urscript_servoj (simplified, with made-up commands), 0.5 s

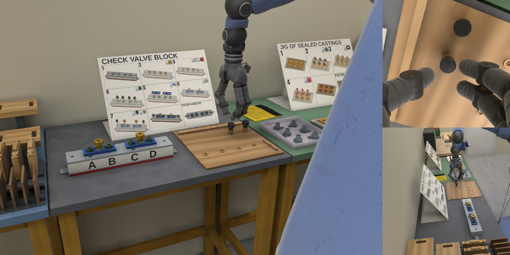R joints 126 50 -130 121 -70 13 -17, 646 -327 95, 0 -1 -100, -99 12 0, 28, tips 0 -26 176, 15 25 178, -15 25 178. Torso joints 639. Camera -52 579 520, 65 -65 -39, -71 -70 0
servoj([2.2014, 0.8698, -2.2648, 2.1192, -1.2175, 0.2288, -0.3019])
rq_move(208)
set_thumb([0.000, -0.026, 0.176])
set_index([0.015, 0.025, 0.178])
set_middle([-0.015, 0.025, 0.178])
set_torso([0.639])

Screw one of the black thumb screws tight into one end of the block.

servoj([2.1935, 0.8708, -2.2609, 2.1210, -1.2228, 0.2198, -0.3615])
set_thumb([0.000, -0.025, 0.176])
set_middle([-0.015, 0.025, 0.179])
